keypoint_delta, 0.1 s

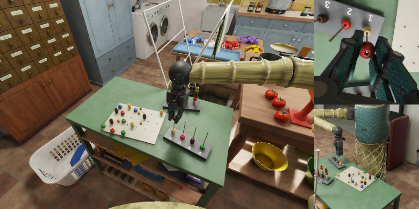R 85 520 484, 0 100 0, -84 0 54, 21. Base. Head 0 43. Camera 681, 0 68 74, 100 0 0

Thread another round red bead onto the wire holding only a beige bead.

R499530500497501503505500498 B500500500
